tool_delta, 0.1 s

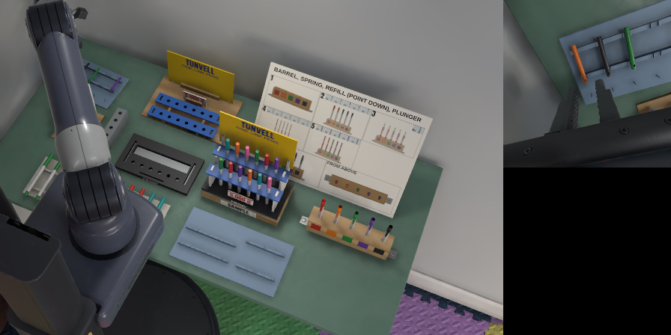R -457 1625 1289, 0 100 0, 88 0 -48, 24. Base. Camera 1689, 3 86 51, 100 -4 0

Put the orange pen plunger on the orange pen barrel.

R506499507500500499493 B500500500
